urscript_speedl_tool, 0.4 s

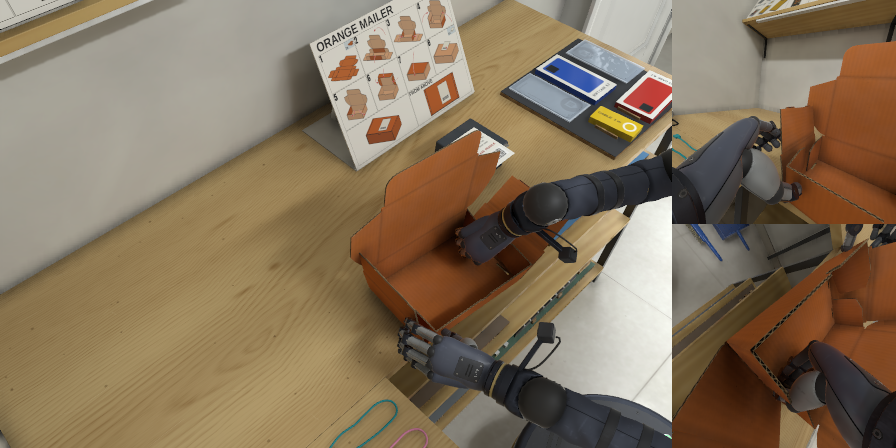R 279 985 777, -2 76 65, -76 41 -50, 0, tips 15 35 125, 21 51 124, 5 47 123, -12 45 121, -27 49 109. L 155 932 551, -34 53 78, 89 46 8, 63, tips 14 -7 124, 21 -86 125, 4 -85 125, -12 -86 122, -28 -88 110. Base. Camera 1855, 0 76 65, 100 0 0

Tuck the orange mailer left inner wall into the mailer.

speedl(in_tool([0.000, 0.000, 0.000, 0.00, 0.00, 0.00]), a=5) # right
rq_move(255) # right
set_thumb([0.000, 0.000, 0.000]) # right
set_index([0.000, 0.000, 0.000]) # right
set_middle([0.000, 0.000, 0.000]) # right
set_ring([0.000, 0.000, 0.000]) # right
set_little([0.000, 0.000, 0.000]) # right
speedl(in_tool([0.013, -0.005, 0.000, 0.28, 0.00, 0.19]), a=5) # left
rq_move(94) # left
set_thumb([0.004, -0.002, 0.002]) # left
set_index([0.000, 0.000, 0.000]) # left
set_middle([0.000, 0.000, 0.000]) # left
set_ring([0.000, 0.000, 0.000]) # left
set_little([0.000, 0.000, 0.000]) # left
set_base([0.000, 0.000, 0.000])
